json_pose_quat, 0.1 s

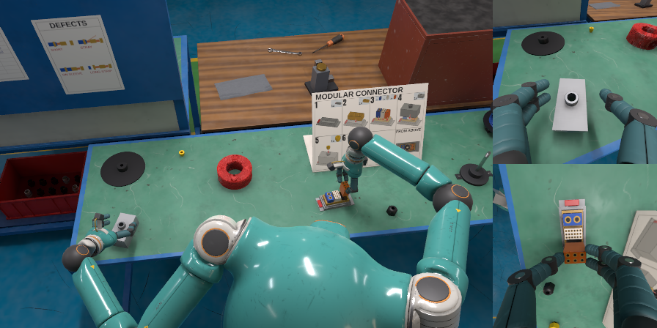R 474 19 97, 1 1 -100, 80 60 2, 29, tips 0 -23 145, 12 23 146, -12 23 146. L 44 647 89, 81 16 -57, 20 -98 1, 75, tips 0 47 146, 12 -46 147, -12 -46 147. Base. Camera -396 -25 1221, 57 27 -78, 41 -91 -2
{"right": {"position": [0.474, 0.019, 0.097], "rotation": [0.002, 0.449, 0.893, 0.008], "gripper": 0.029, "thumb": [0.000, -0.023, 0.145], "index": [0.012, 0.023, 0.146], "middle": [-0.012, 0.023, 0.146]}, "left": {"position": [0.044, 0.647, 0.089], "rotation": [0.043, -0.881, -0.088, -0.463], "gripper": 0.075, "thumb": [0.000, 0.047, 0.146], "index": [0.012, -0.046, 0.147], "middle": [-0.012, -0.046, 0.147]}, "base": [0.000, 0.000, 0.000]}

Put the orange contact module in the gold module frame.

{"right": {"position": [0.473, 0.018, 0.084], "rotation": [0.003, 0.449, 0.894, 0.009], "gripper": 0.014, "thumb": [0.000, -0.014, 0.142], "index": [0.012, 0.015, 0.144], "middle": [-0.012, 0.016, 0.144]}, "left": {"gripper": 0.076, "thumb": [0.000, 0.047, 0.145]}}
